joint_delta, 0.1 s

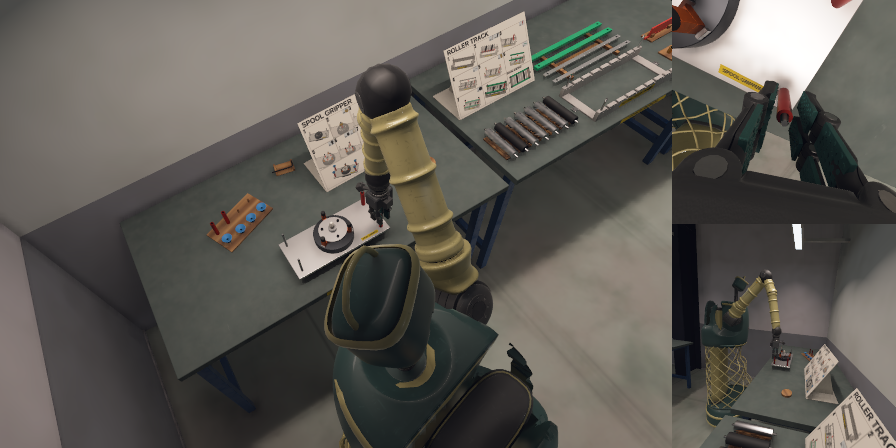R joints 144 10 -23 129 19 -15 -41, 521 -433 962, 0 -1 -100, -3 -100 1, 25. Torso joints 707. Base. Camera -115 219 2289, 45 -33 -83, -70 -71 -11

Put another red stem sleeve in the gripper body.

R517491493503497484502500 B500500500
